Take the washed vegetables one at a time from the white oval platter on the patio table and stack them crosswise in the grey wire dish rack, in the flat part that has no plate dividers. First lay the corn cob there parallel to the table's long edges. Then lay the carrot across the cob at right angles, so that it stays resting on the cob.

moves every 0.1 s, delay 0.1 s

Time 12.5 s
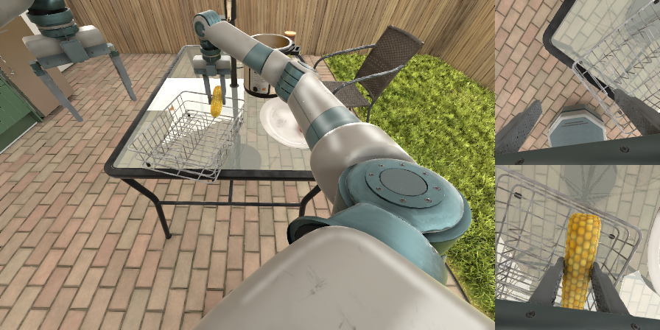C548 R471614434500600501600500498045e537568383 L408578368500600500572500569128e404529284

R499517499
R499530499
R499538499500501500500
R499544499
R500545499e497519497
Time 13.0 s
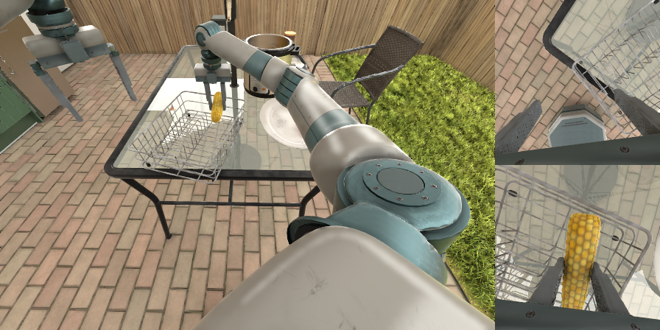C548 R471625434500600500600500498045e537574382 L408578368500600500572500569128e404529284

R500541499500500500500
R501535499
R500526498
R500518498
R500509499
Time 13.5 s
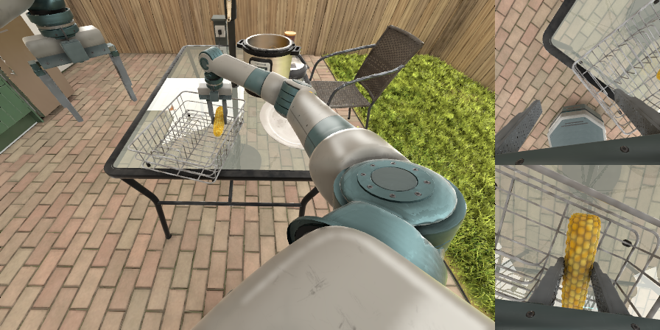C548 R471642434500600500600500498045e537580381 L408578368500600500572500569128e404529284

hold
hold
hold
R500499498500500500517
hold
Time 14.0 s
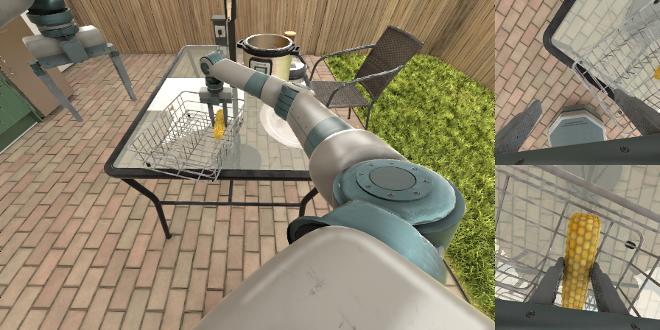C548 R471643434500600500600500497047e537581381 L408578368500600500572500569128e404529285

hold
hold
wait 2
R500488498
R500475498
R500457499
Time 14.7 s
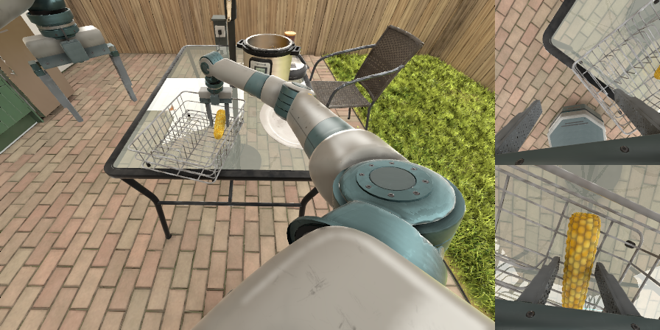C548 R470641434500600500600500498062e537580381 L408578368500600500572500569128e404529284

R501445499
R500437499
R501434498e492468505
R502433498e493465504
R508435499500500500497e499457505
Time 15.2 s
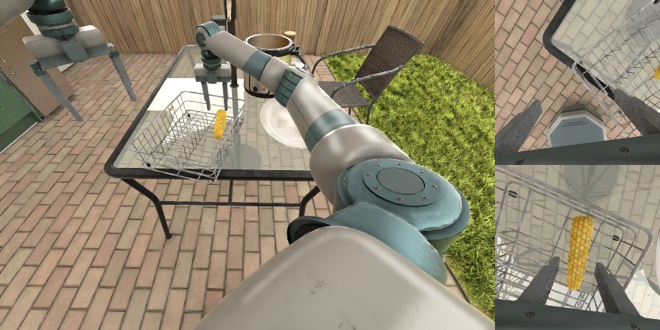C548 R471616434499600500600501497062e537568383 L408578368500600500572500569128e404529285

R525449500e518461504
R543467502e536472502
R559484503
R565494504
R566499504
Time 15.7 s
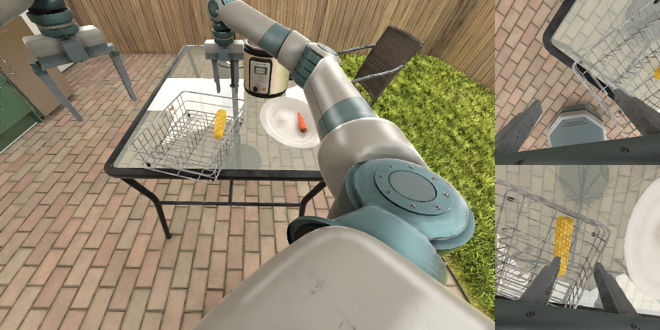C548 R485602436499600501600501498059e548558384 L408578368500600500572500569128e404529285

R566500503500500499497
R566500503
R566502503
R566506504
R566510504
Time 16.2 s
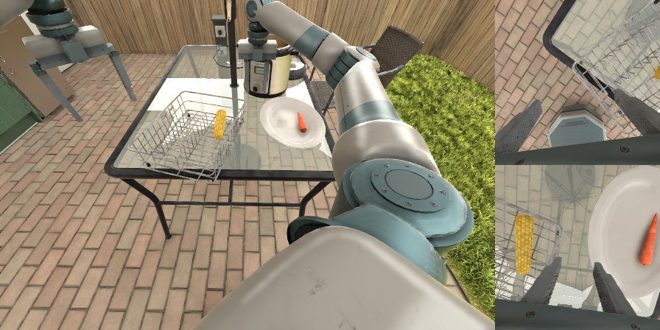C548 R516603438500600501600500498056e574559379 L408578368500600500572500569128e404529285

R564514504
R563518504500499500497
R561523503
R559528504
R556533503
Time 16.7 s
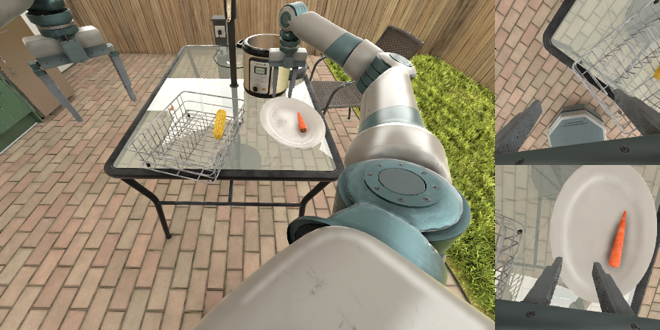C548 R543612440500600500600500499053e592560372 L408578368500600500572500569128e404529285

R554536503
R551538503
R546538503
R537532502
R527524501
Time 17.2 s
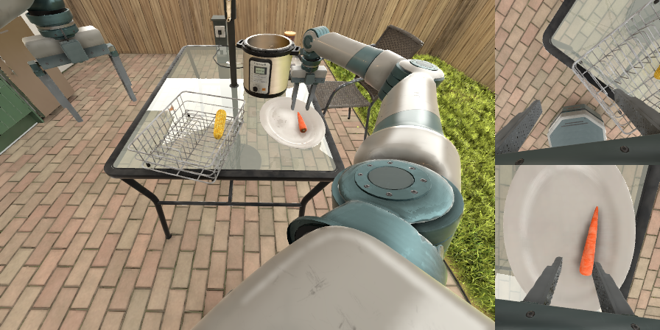C548 R563629442500600500600500499053e602561365 L407578368500600500572500569128e404529285

R516512500
hold
R502500499
hold
hold
hold
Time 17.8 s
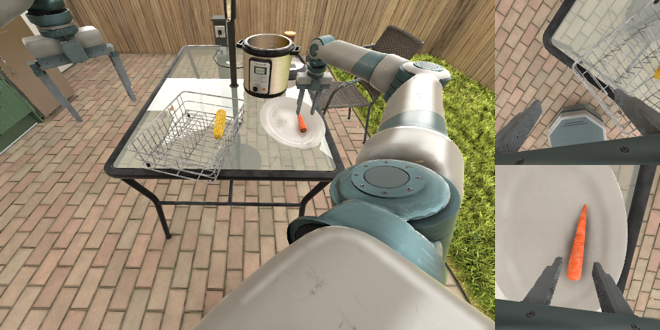C548 R568633442500600500600500498053e604561364 L407578368500600500572500569128e404529285

R499507498
R499517499500501500500
R498529499
R499535500500501500500e491509506
R499533499e491508506
